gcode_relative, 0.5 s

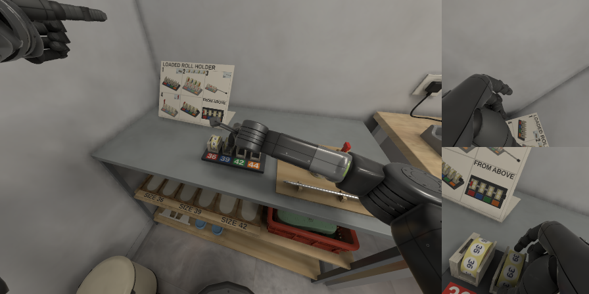R 606 109 878, 18 39 -90, 98 -6 17, 39, tips 15 11 125, 15 84 125, 6 45 63, -10 42 56, -22 42 51. L 442 361 1267, 100 -5 -8, -5 -100 5, 72, tips 15 12 123, 15 -105 124, 6 -44 75, -10 -40 66, -21 -39 60. Base. Camera 166 23 1266, 71 20 -67, 23 -97 -4

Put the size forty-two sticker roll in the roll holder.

T1 G91 G1 X6.7 Y-37.4 Z53.0 A-9.5 B0.8 C0.7 S49.3
T1 M100 (thumb) 0.0 -3.5 0.0
T1 M100 (index) 0.0 3.4 0.0
T1 M100 (middle) 0.0 -1.8 9.2
T1 M100 (ring) 0.6 -1.6 5.2
T1 M100 (little) 0.8 -1.6 5.6
